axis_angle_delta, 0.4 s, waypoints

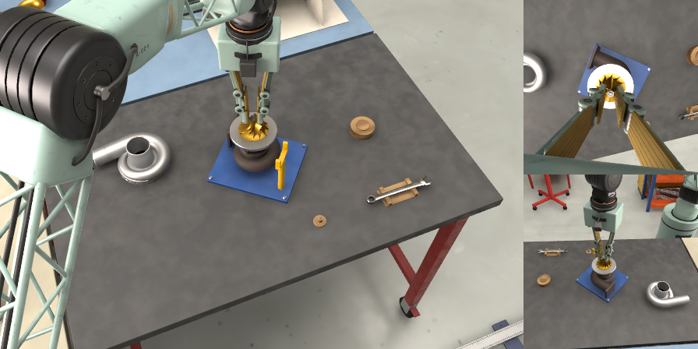R 601 -630 194, 0 0 -100, -42 -91 0, 20. Base. Camera -173 -367 1123, 54 -19 -82, -36 -93 -2

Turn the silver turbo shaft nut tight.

position: 0.0 0.0 0.0; rotation: 0.00 0.00 1.00 38.8
base: 0.0 0.0 0.0
